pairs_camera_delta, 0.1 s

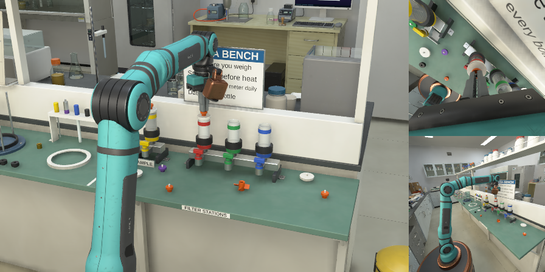R -2 -99 1722, 1 92 39, 84 -22 50, 5. Camera 796, -1 -92 -38

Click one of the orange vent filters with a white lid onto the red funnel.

position x=+0 y=+3 z=+2 rotation rx=-0.1 ry=+0.0 rz=+0.0 grip=-5
